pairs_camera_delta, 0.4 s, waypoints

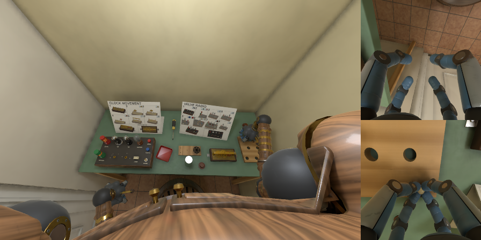R 544 158 1028, 0 55 84, -72 -59 38, 10, tips 0 -14 178, 15 0 179, 1 15 179, -14 0 179. L -418 489 822, -18 43 88, 78 61 -14, 59, tips 0 40 179, 39 0 179, 0 -39 179, -39 0 179. Base. Camera 991, 0 -54 -84

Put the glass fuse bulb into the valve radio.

R: position x=-20 y=-33 z=-50 rotation rx=+2.2 ry=-1.7 rz=-6.1 grip=-10 thumb thumb_x=+0 thumb_y=+14 thumb_z=-9 index index_x=-23 index_y=+0 index_z=-15 middle middle_x=+0 middle_y=-22 middle_z=-15 ring ring_x=+23 ring_y=+0 ring_z=-15 | L: position x=-1 y=+1 z=+0 rotation rx=+0.0 ry=+0.1 rz=+0.0 grip=+1 thumb thumb_x=+0 thumb_y=+0 thumb_z=+0 index index_x=+0 index_y=+0 index_z=+0 middle middle_x=+0 middle_y=+0 middle_z=+0 ring ring_x=+0 ring_y=+0 ring_z=+0 | base forward=+0 left=+0 turn_left=+0.0
